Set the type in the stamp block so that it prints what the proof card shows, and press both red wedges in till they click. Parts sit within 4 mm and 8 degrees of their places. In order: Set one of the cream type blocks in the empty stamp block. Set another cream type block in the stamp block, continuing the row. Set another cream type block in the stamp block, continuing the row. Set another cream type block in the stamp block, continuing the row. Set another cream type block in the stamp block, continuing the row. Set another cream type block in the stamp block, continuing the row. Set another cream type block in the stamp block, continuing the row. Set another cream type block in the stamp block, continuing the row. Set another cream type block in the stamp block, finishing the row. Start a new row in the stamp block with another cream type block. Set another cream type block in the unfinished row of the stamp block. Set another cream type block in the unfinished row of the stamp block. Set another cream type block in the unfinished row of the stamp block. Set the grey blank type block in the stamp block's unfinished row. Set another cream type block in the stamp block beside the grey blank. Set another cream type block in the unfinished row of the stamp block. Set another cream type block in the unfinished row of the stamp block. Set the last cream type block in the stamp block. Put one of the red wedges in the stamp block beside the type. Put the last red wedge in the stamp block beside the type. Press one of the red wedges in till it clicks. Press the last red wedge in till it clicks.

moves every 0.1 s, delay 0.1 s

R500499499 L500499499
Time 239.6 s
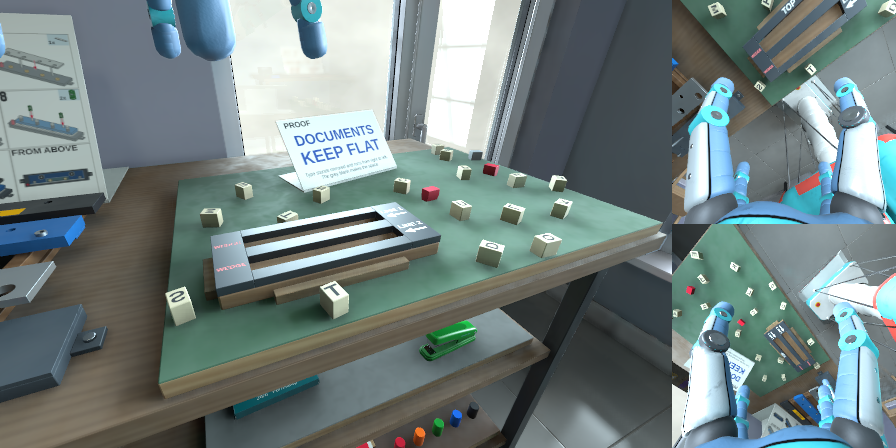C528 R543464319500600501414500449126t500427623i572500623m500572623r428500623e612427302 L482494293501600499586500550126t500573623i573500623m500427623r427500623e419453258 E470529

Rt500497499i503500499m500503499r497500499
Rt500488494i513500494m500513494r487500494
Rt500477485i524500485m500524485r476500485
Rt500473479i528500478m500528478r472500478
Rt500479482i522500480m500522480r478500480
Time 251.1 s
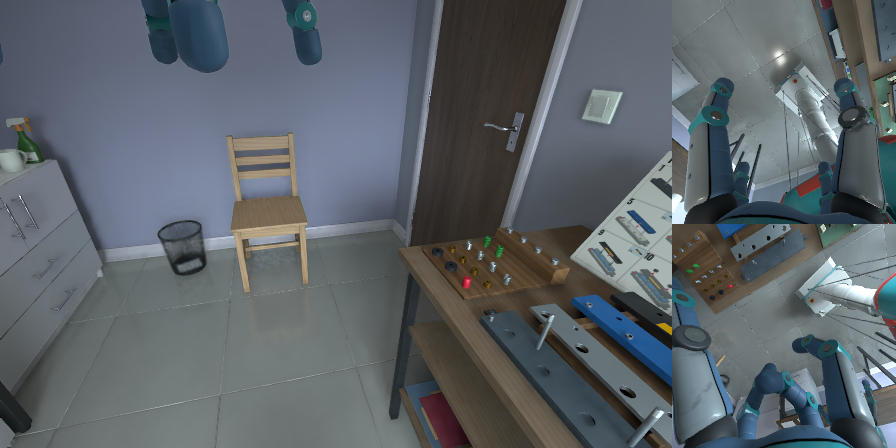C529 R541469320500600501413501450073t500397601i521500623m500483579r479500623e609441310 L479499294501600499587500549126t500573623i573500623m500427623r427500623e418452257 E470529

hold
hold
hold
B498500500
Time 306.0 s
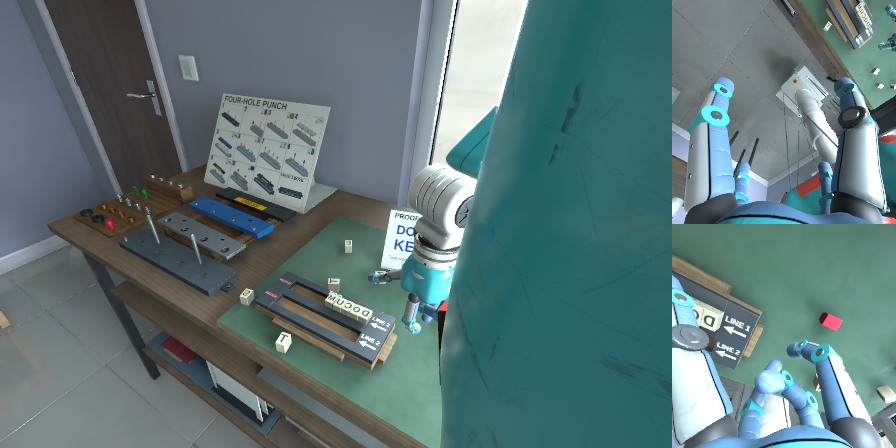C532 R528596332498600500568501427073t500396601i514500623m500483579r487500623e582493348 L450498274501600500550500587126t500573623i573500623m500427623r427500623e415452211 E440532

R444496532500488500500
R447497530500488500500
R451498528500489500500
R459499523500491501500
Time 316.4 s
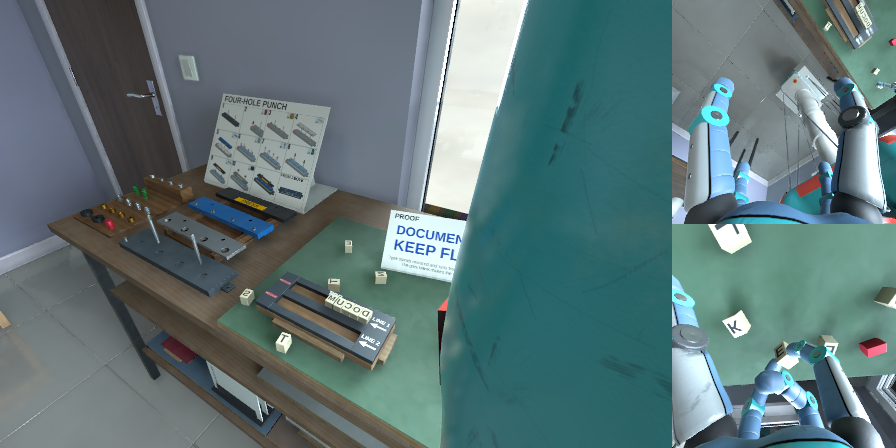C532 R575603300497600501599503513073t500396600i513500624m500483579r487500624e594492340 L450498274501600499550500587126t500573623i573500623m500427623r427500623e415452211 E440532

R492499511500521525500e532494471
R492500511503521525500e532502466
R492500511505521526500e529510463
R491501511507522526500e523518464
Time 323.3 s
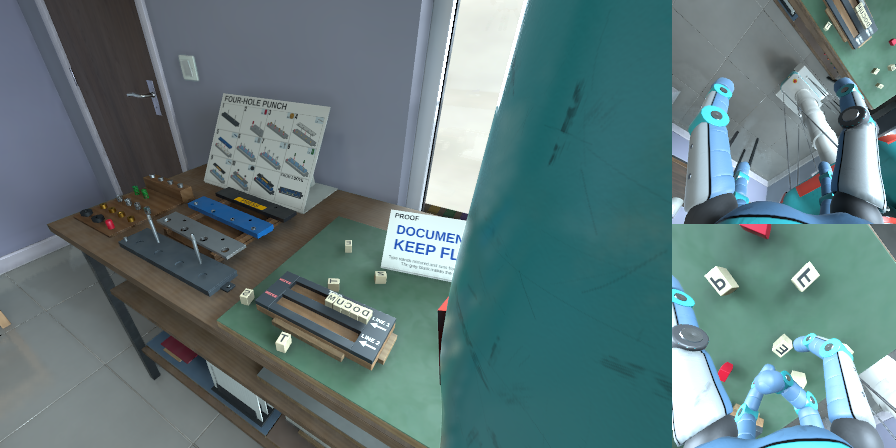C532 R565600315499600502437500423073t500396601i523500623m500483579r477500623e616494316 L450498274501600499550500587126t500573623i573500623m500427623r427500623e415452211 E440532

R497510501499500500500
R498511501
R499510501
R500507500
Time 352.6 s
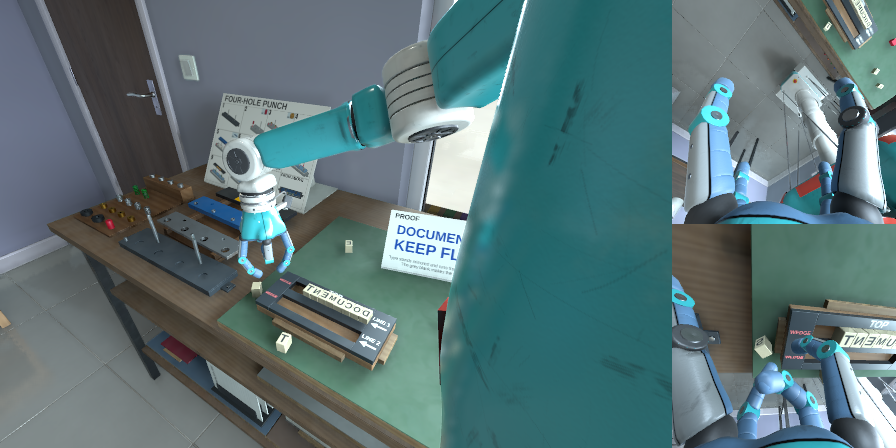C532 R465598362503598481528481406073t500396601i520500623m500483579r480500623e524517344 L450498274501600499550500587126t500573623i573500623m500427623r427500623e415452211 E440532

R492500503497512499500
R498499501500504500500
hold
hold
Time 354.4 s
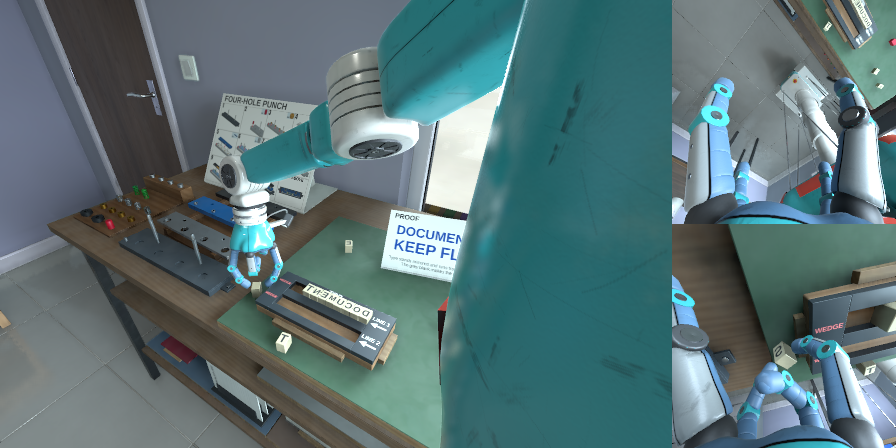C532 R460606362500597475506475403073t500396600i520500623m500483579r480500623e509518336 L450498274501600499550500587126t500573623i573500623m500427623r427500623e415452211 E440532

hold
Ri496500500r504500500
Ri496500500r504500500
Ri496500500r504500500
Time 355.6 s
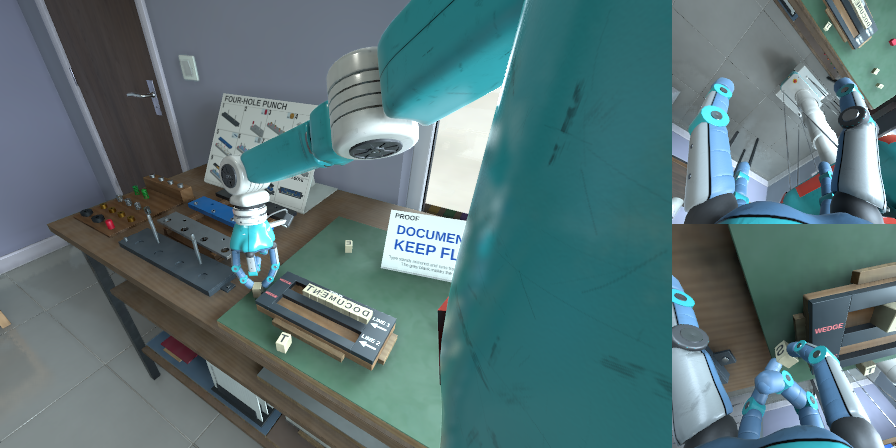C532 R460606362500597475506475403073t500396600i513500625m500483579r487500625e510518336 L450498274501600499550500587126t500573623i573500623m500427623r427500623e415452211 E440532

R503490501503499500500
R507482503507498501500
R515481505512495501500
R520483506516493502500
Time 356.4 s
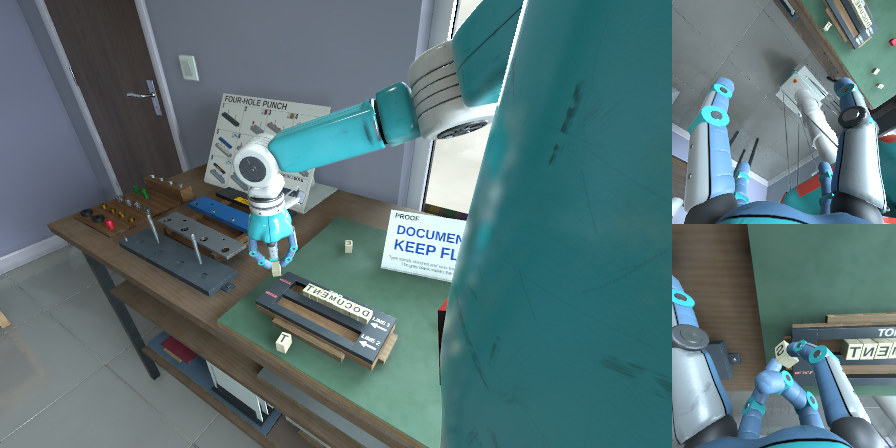C532 R470597368496599510520511403073t500396600i513500624m500483579r487500625e538516348 L450498274501600499550500587126t500573623i573500623m500427623r427500623e415452211 E440532

R536505512531486511500
R534507513529486512500
R531508513527487513500
R529507513525488513500
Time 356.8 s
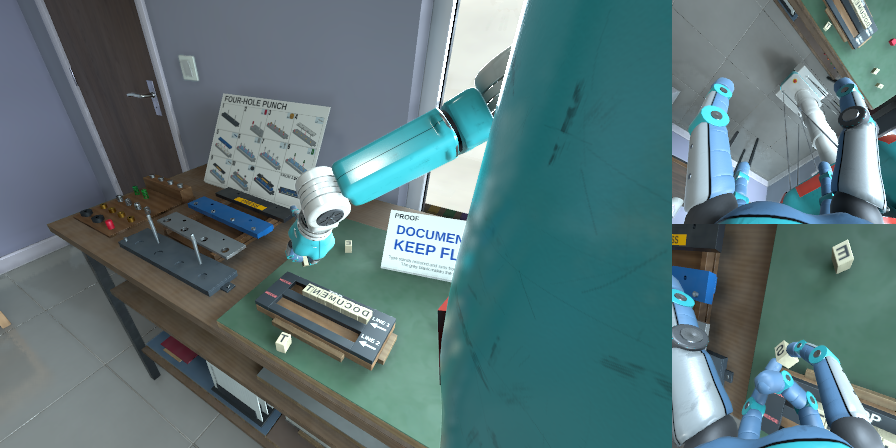C532 R485599375476583550532555423073t500396600i513500624m500483579r487500625e559515347 L450498274501600499550500587126t500573623i573500623m500427623r427500623e415452211 E440532

R527507511523489513500
R520506508517491510500
R512505504510494506500
R505505503506497503500
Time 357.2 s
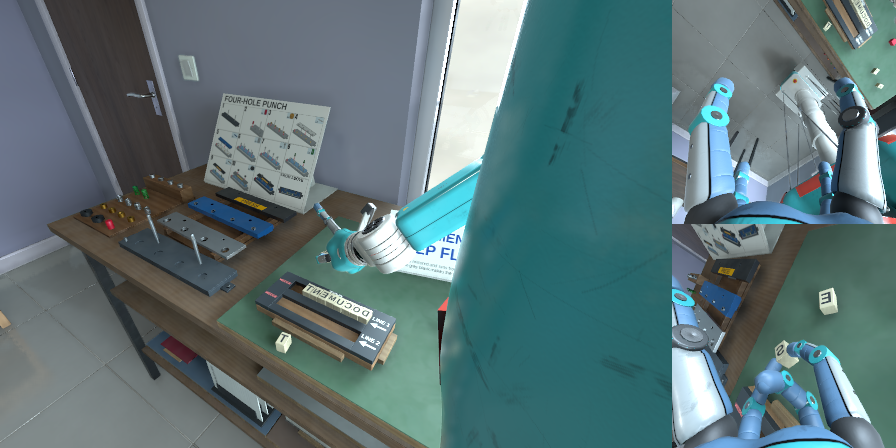C532 R496602380456559567530581449073t500396600i513500624m500483579r487500625e573521338 L450498274501600499550500587126t500573623i573500623m500427623r427500623e415452211 E440532

R502506501
R501505500
R500503500
hold
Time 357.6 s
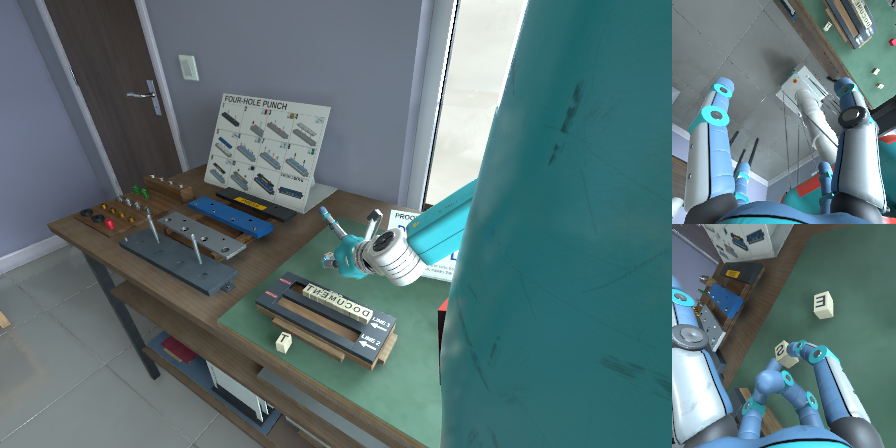C532 R498605381453554569530584454073t500396600i513500624m500483579r487500625e574524335 L450498274501600499550500587126t500573623i573500623m500427623r427500623e415452211 E440532

R500499500
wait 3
R500500500
hold
hold
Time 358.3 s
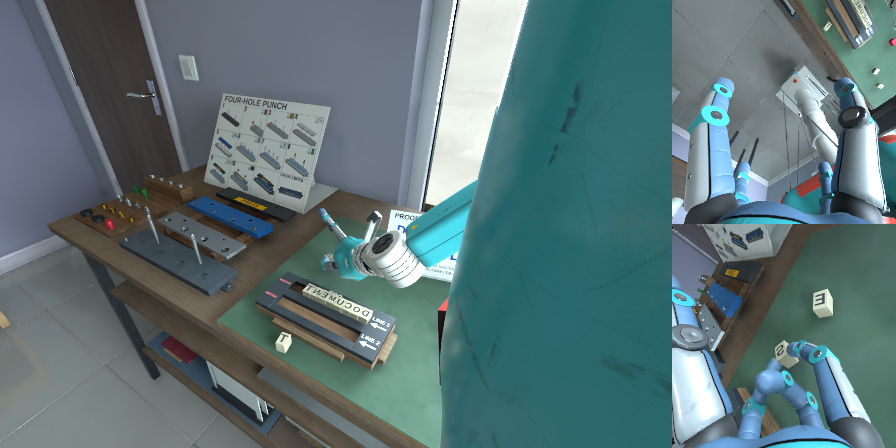C532 R498605381453554569530584454073t500396600i513500624m500483579r487500625e573524335 L450498274501600499550500587126t500573623i573500623m500427623r427500623e415452211 E440532

hold
R501499499
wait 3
Ri504500500r496500500
hold
R500499500
Ri504500500r496500500
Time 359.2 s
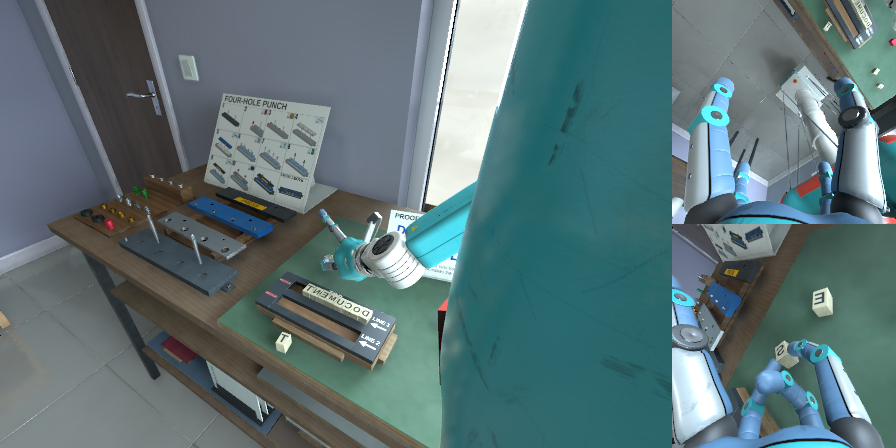C532 R498606381453554569530584454073t500396600i515500624m500483579r485500624e573525335 L450498274501600499550500587126t500573623i573500623m500427623r427500623e415452211 E440532

hold
Ri504500500r496500500
hold
Ri504500500r496500500
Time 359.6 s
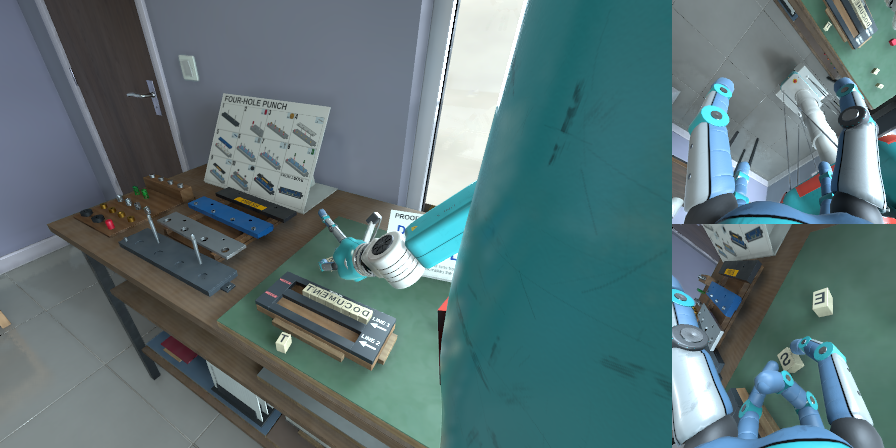C532 R498606381453554569530584454073t500396600i519500624m500483579r482500624e573525335 L450498274501600499550500587126t500573623i573500623m500427623r427500623e415452211 E440532

hold
Ri503500499r496500499
hold
Ri501500499r499500499
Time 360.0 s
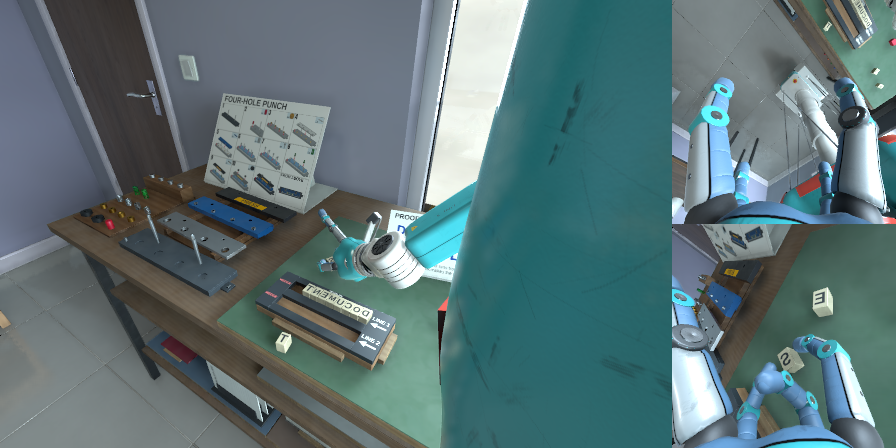C532 R498606381453554569530584454073t500396600i522500624m500483579r478500624e573525335 L450498274501600499550500587126t500573623i573500623m500427623r427500623e415452211 E440532

R501498500500501500500
R501493500499503500500
R500488500497506498500
R500487500492514496500
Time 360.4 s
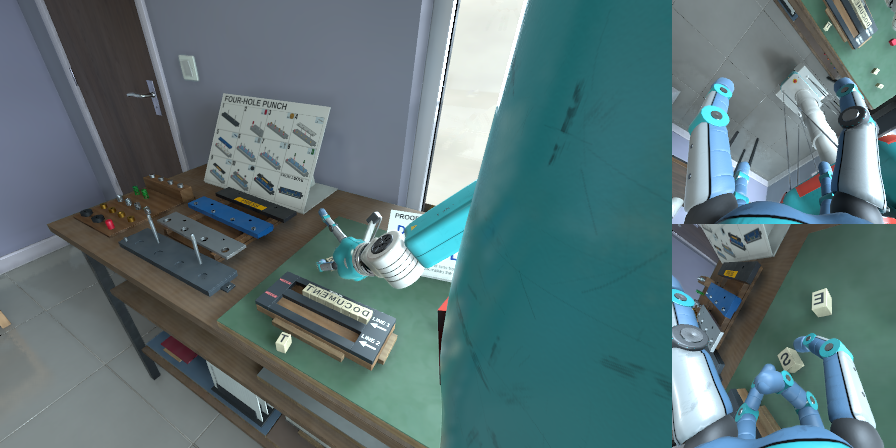C532 R498605381454555570529584453073t500396600i523500623m500483579r477500623e573524335 L450498274501600499550500587126t500573623i573500623m500427623r427500623e415452211 E440532

R499489500487523494500
R498491501482530493500
R498493500478534494500
R499494500476536497500
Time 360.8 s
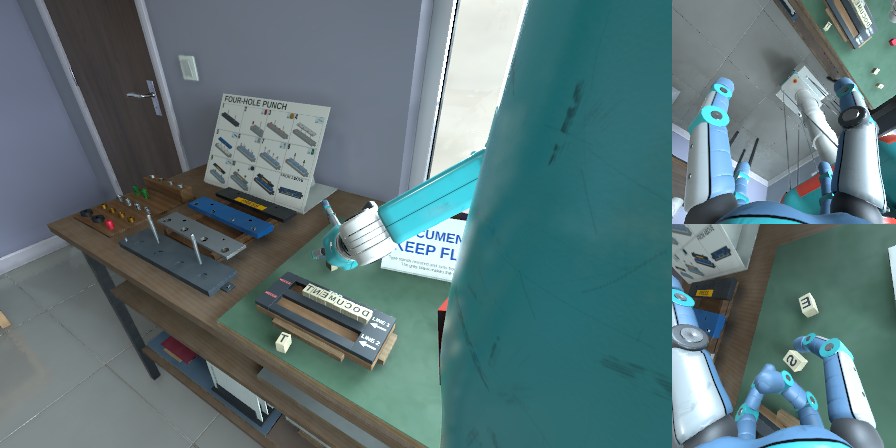C532 R497601381480570569517572432073t500396600i523500623m500483579r477500623e568522340 L450498274501600499550500587126t500573623i573500623m500427623r427500623e415452211 E440532

R500495500476537500500
R500495500477537504500
R500496500477537507500
R501497501478536510500e488505498
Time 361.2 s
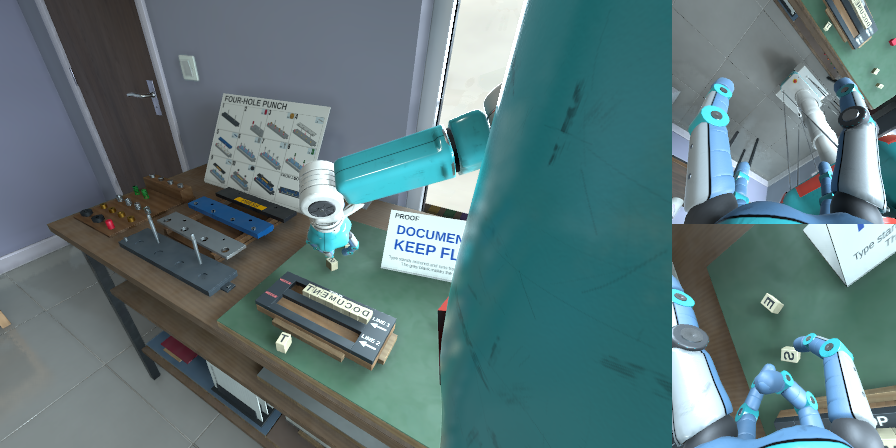C532 R498600381509590542474543413073t500396600i523500623m500483579r477500623e557522342 L450498274501600499550500587126t500573623i573500623m500427623r427500623e415452211 E440532

R501498501480535512500
R503499500484532512500
R502498500488527512500
R501498500493518509500
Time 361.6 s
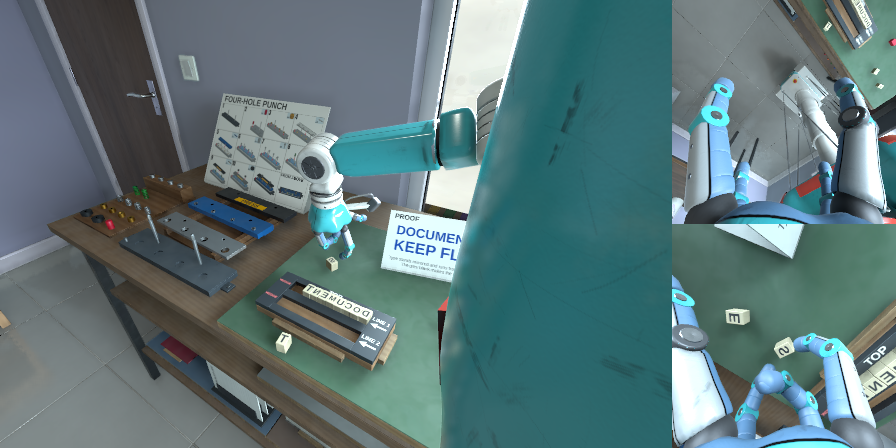C532 R498600380506600508428510431073t500396600i523500623m500483579r477500623e554524341 L450498274501600499550500587126t500573623i573500623m500427623r427500623e415452211 E440532

R501499500496510505500
R501499500
hold
hold
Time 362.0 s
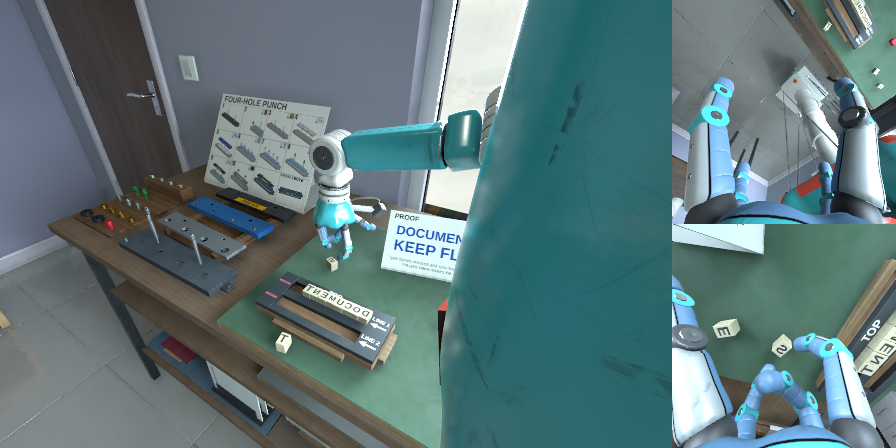C532 R498599380498600500416498446073t500396600i523500623m500483579r477500623e556525340 L450498274501600499550500587126t500573623i573500623m500427623r427500623e415452211 E440532

R500502500
R499505501
R498508501
R498510502
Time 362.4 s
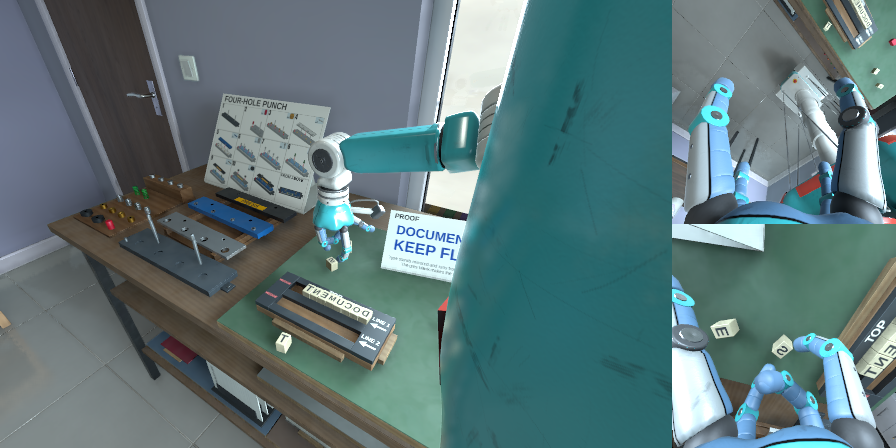C532 R498601381498600500416498445073t500396600i523500623m500483579r477500623e555525340 L450498274501600499550500587126t500573623i573500623m500427623r427500623e415452211 E440532

R499510502
R499509501
R500507500
R501504500
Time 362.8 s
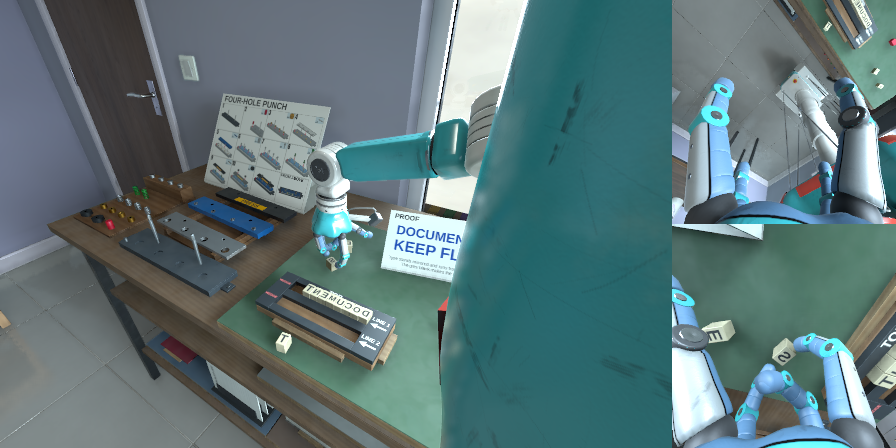C532 R497606381498600499416498445073t500396600i523500623m500483579r477500623e551527339 L450498274501600499550500587126t500573623i573500623m500427623r427500623e415452211 E440532

hold
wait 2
Ri496500501r504500501
hold
hold
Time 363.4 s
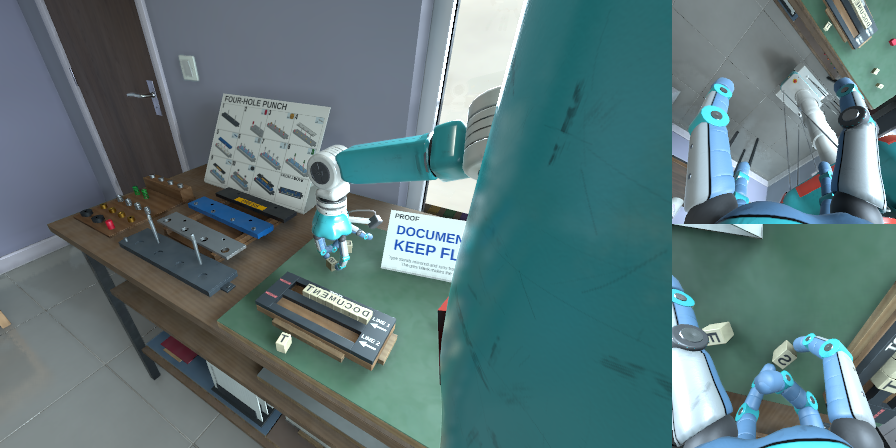C532 R497607381498600500416498445073t500396600i522500624m500483579r478500624e551527339 L450498274501600499550500587126t500573623i573500623m500427623r427500623e415452211 E440532

Ri496500500r504500500
Ri496500500r505500499
Ri495500500r505500499
Ri495500499r505500499
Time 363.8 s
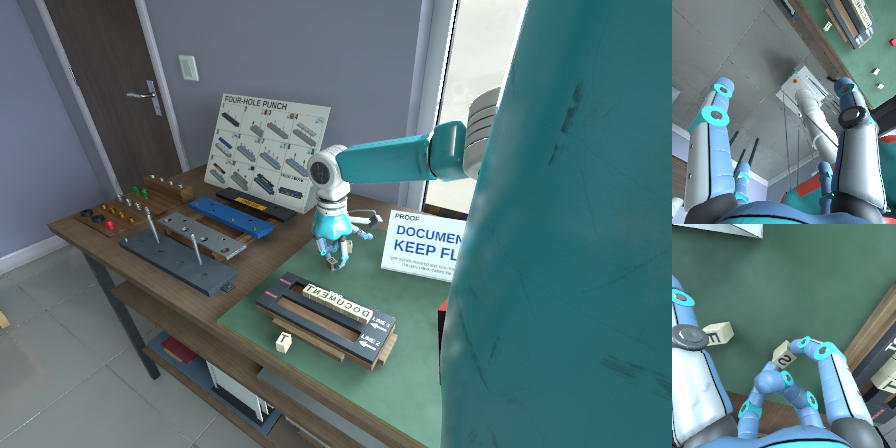C532 R497607381498600500416498445073t500396600i518500624m500483579r483500624e551527339 L450498274501600499550500587126t500573623i573500623m500427623r427500623e415452211 E440532

Ri494500499r505500499
Ri493500498r506500499
Ri492500497r506500498
Rr508500497
hold
R500498499500499500500i492500497
R499493497500495500500
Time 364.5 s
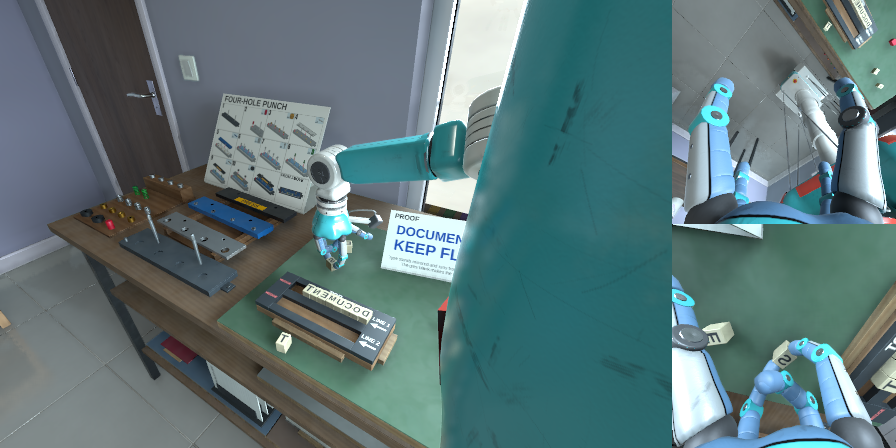C532 R497607381498600500416498445073t500396600i516500625m500483579r484500625e551527339 L450498274501600499550500587126t500573623i573500623m500427623r427500623e415452211 E440532

R498488495500489500500
R495485491500476500500
R492486486500463500500
R489487482500454500500
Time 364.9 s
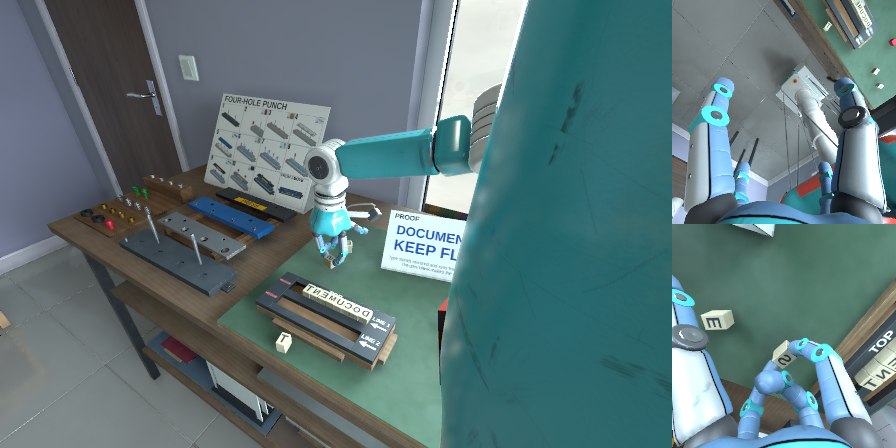C532 R496603379498600500428499430073t500396600i516500625m500483579r484500625e553526340 L450498274501600499550500587126t500573623i573500623m500427623r427500623e415452211 E440532

R488489479500449500500
R488490479499447500500
R488491479499446500500
R487491480500447501500
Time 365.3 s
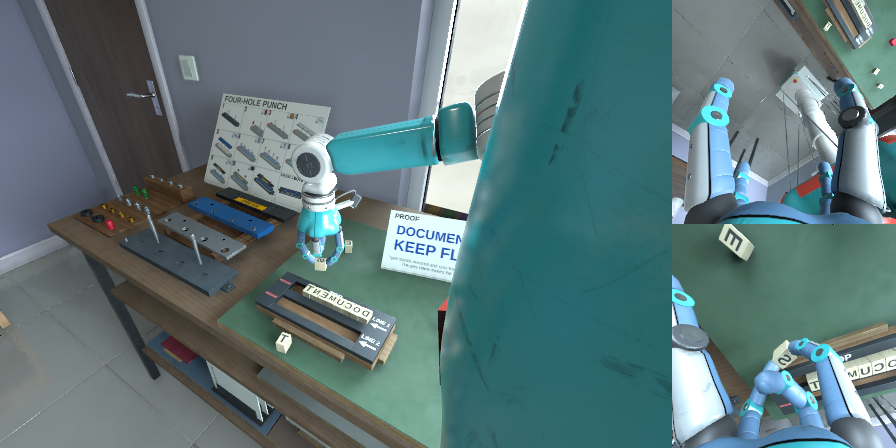C532 R490598371498600500493499400073t500396600i516500625m500483579r484500625e554522343 L450498274501600499550500587126t500573623i573500623m500427623r427500623e415452211 E440532

R487493479500448501500
R489495481500451500500
R490496483499457500500
R493497488499470500500
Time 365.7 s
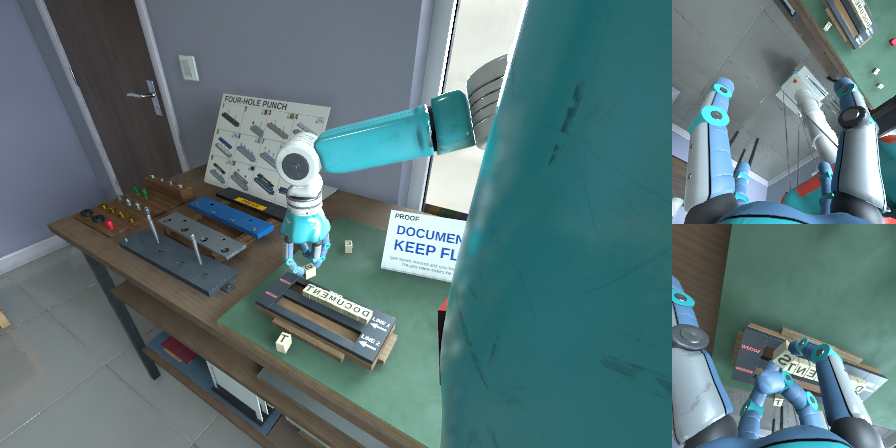C532 R485596363498600500564501423073t500396600i516500625m500483579r484500625e552518346 L450498274501600499550500587126t500573623i573500623m500427623r427500623e415452211 E440532

R497498493500482500500
R499499497
R500499500500498500500
hold
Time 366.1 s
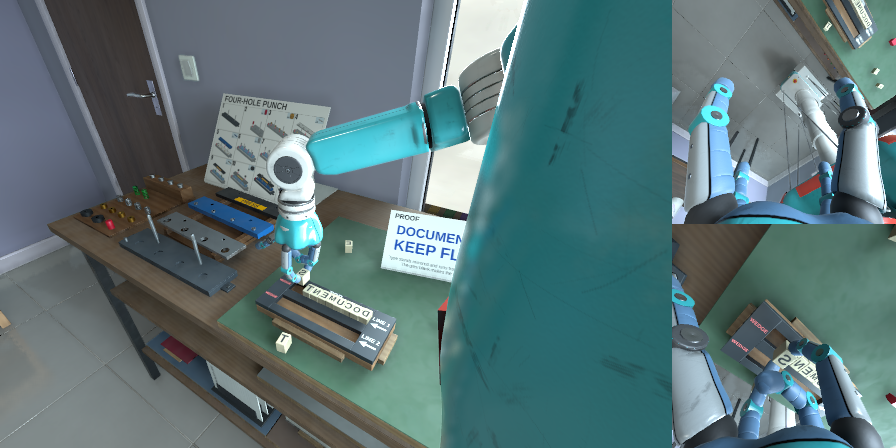C532 R482595359498600499585501447073t500396600i516500625m500483579r484500625e551517347 L450498274501600499550500587126t500573623i573500623m500427623r427500623e415452211 E440532

hold
R500502499
R500505498
R500507497
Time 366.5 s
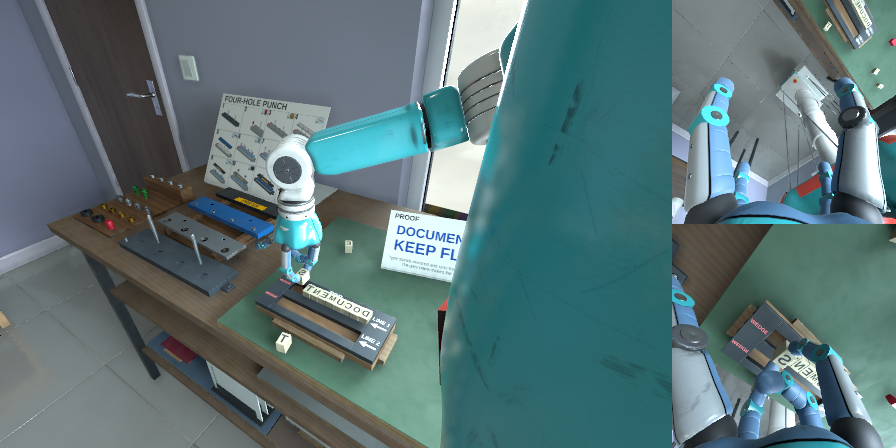C532 R482596359498600499585501447073t500396600i516500625m500483579r484500625e550518346 L450498274501600499550500587126t500573623i573500623m500427623r427500623e415452211 E440532

R500507496
R500506496
R500505497
R501505498
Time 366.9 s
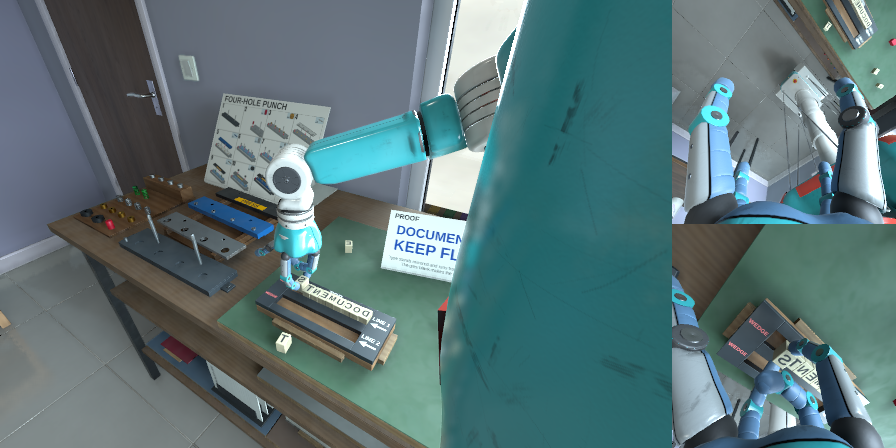C532 R482599358498600499585501447073t500396600i516500625m500483579r484500625e549519345 L450498274501600499550500587126t500573623i573500623m500427623r427500623e415452211 E440532

R502505499
R502503499
hold
hold
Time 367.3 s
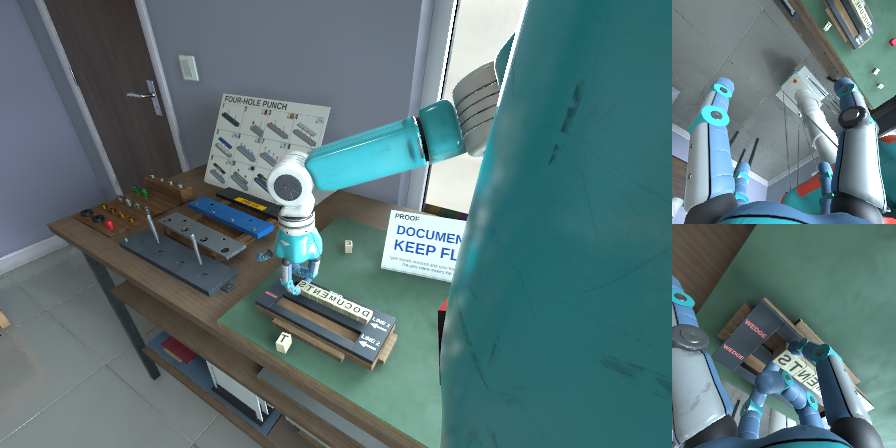C532 R482602357499600499585501447073t500396600i516500625m500483579r484500625e549520345 L450498274501600499550500587126t500573623i573500623m500427623r427500623e415452211 E440532

hold
Ri504500500r496500500
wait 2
Ri504500500r496500500
Ri502500499r498500499
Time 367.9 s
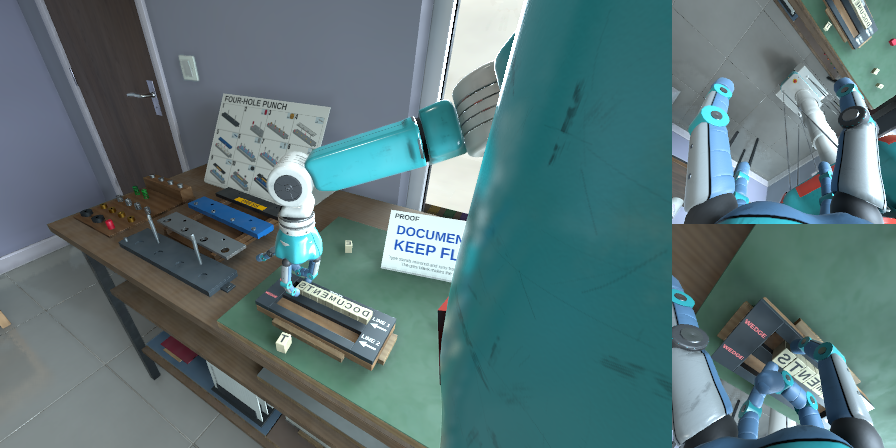C532 R482602357498600499585501447073t500396600i519500625m500483579r481500625e549520344 L450498274501600499550500587126t500573623i573500623m500427623r427500623e415452211 E440532

Ri502500499
hold
hold
hold
R503493498500501500500
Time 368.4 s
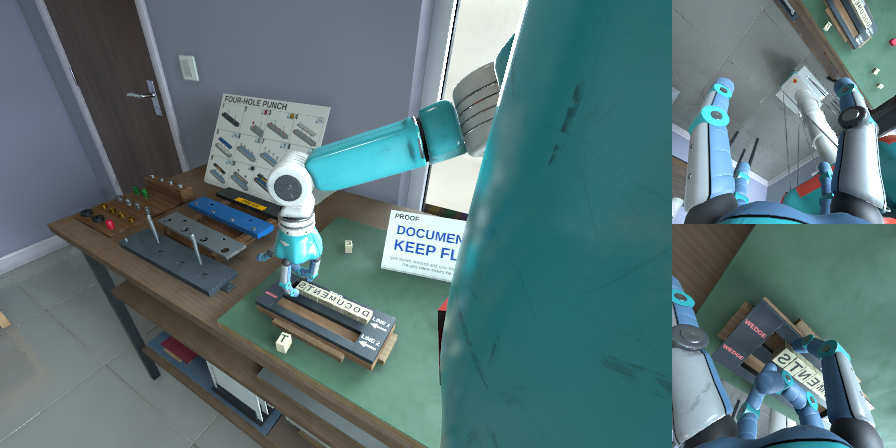C532 R482602357498600499585501447073t500396600i522500624m500483579r479500624e549520345 L450498274501600499550500587126t500573623i573500623m500427623r427500623e415452211 E440532

R506486495500503500500e512498501
R516484487500507500500
R528486479500511500500
R539489470500516500500
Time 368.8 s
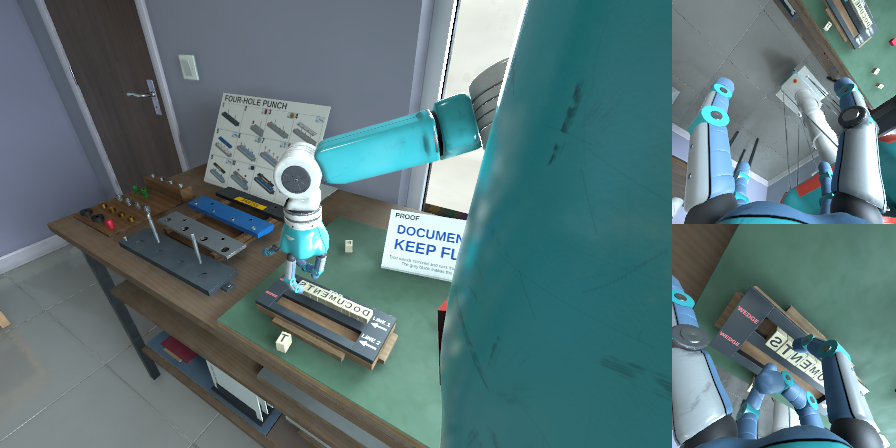C533 R485593353498600499581501441073t500396600i522500624m500483579r479500624e552516345 L448495273501600499550500587126t500573623i573500623m500427623r427500623e413448210 E440532

R545492464500519500500
R549495460500521500500e548494486
R551498459500522500500e549495481
R552500458500522500500e548494478
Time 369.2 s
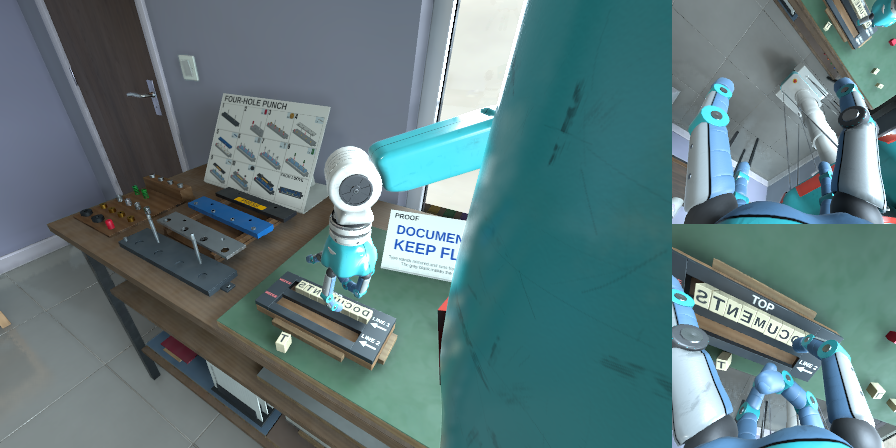C532 R506594339498600500561501420073t500396600i522500624m500483579r479500624e573516342 L450498274501600499550500587126t500573623i573500623m500427623r427500623e415452211 E440532

R553501458500522500500e546492475
R552502458500522500500e545492471
R552503457500523500500e545491467
R552503458499523500500e544489462
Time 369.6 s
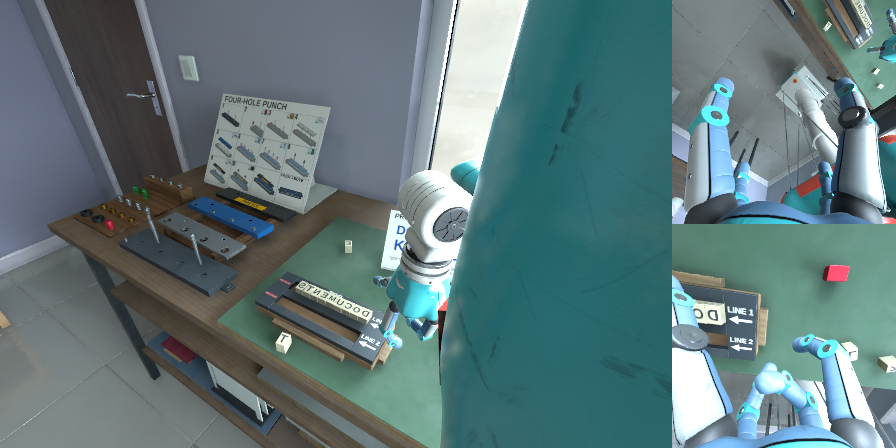C532 R529596321498600501532501405073t500396600i522500624m500483579r479500624e593513331 L450498274501600499550500587126t500573623i573500623m500427623r427500623e415452211 E440532

R552503458499522500500e542486458
R551504459500521500500e539484455
R548504462500520500500e534483454
R540503468500517500500e527484458
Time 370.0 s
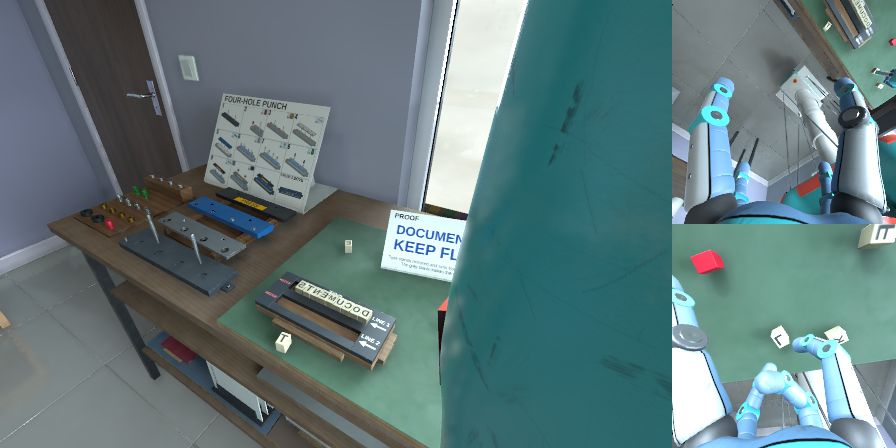C532 R551597304498600501500501400073t500396600i522500624m500483579r479500624e611507314 L450498274501600499550500587126t500573623i573500623m500427623r427500623e415452211 E440532

R532502474500514499500
R521502483500509499500
R510502492500504500500
R504501497
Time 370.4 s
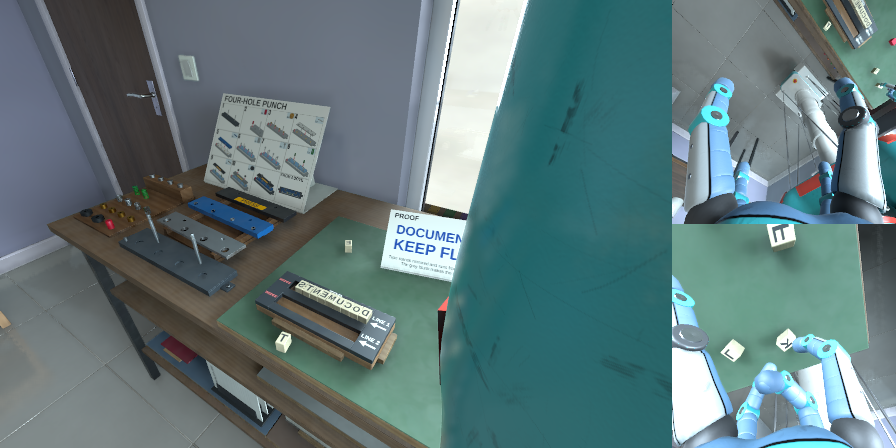C532 R563599295499600501482501402073t500396600i522500624m500483579r479500624e620501299 L450498274501600499550500587126t500573623i573500623m500427623r427500623e415452211 E440532

hold
hold
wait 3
R499499501
hold
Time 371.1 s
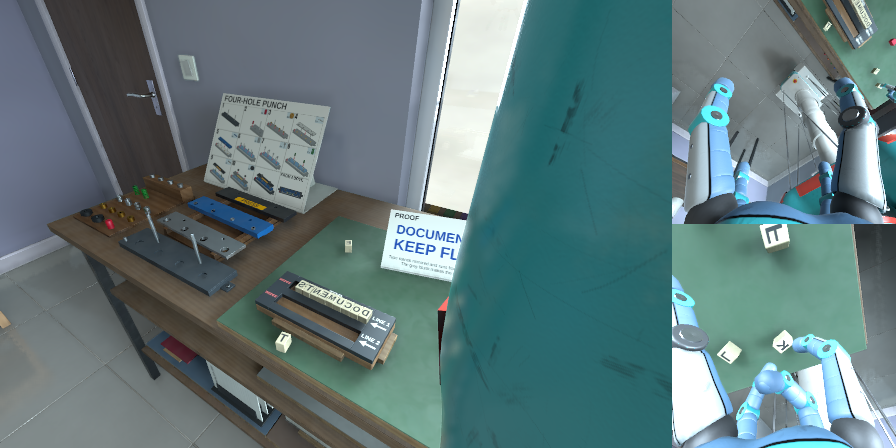C532 R563599294499600501482501402073t500396600i522500624m500483579r479500624e621500298 L450498274501600499550500587126t500573623i573500623m500427623r427500623e415451211 E440532

hold
hold
R500504500500502500500
R500508500
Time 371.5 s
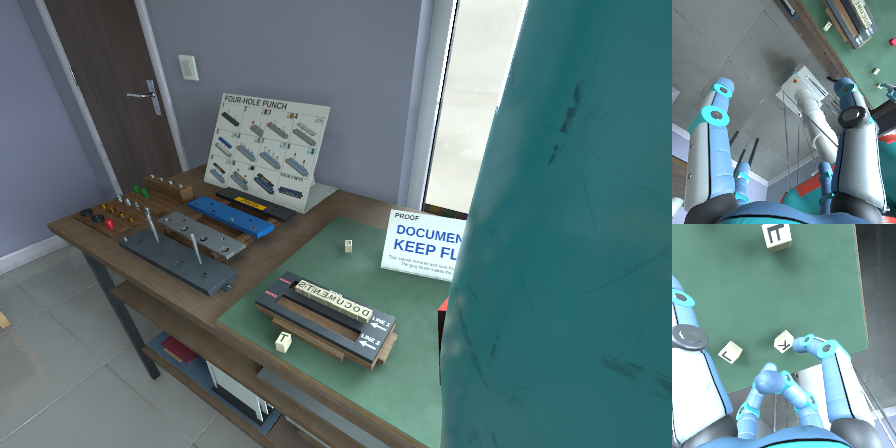C532 R563599294499600501482501402073t500396600i522500624m500483579r479500624e620501298 L450498274501600499550500587126t500573623i573500623m500427623r427500623e415451211 E440532

R500512500500502500500
R501514500500502500500
R500512500
R500508500
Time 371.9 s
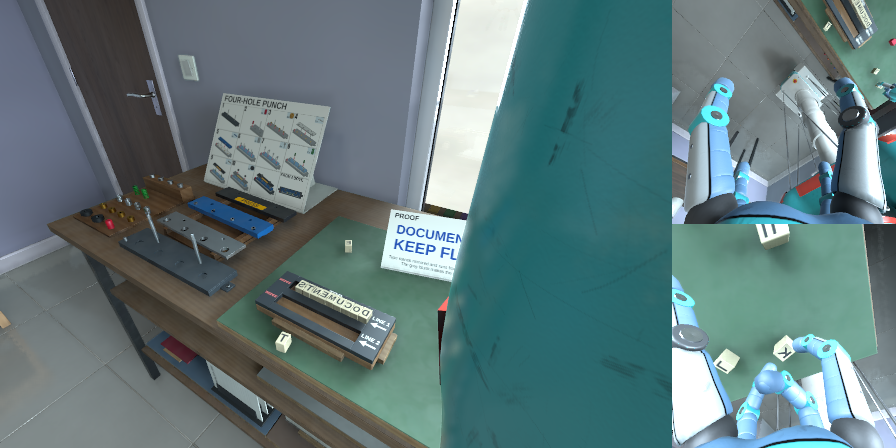C532 R563604295499600501479501402073t500396600i522500624m500483579r479500624e619504297 L450498274501600499550500587126t500573623i573500623m500427623r427500623e415451211 E440532

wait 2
R500499500
hold
Ri496500501r504500501
hold
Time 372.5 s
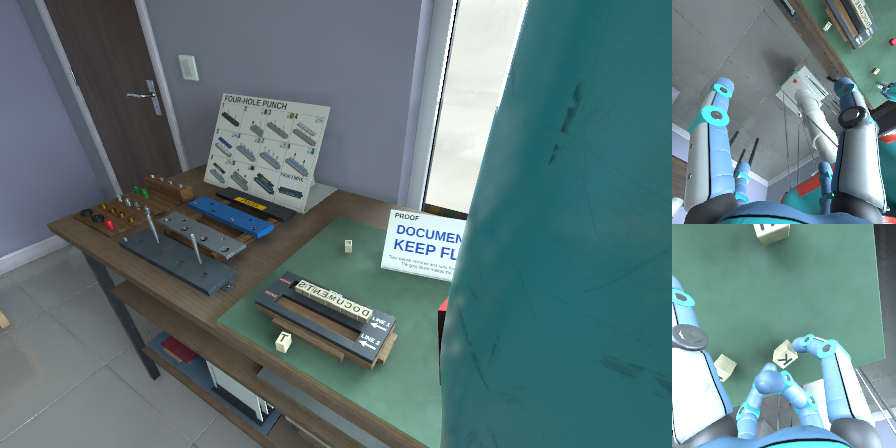C532 R563606295499600501478501402073t500396600i522500624m500483579r479500624e619506297 L450498274501600499550500587126t500573623i573500623m500427623r427500623e415451211 E440532

hold
Ri494500499r506500499
hold
Ri495500499
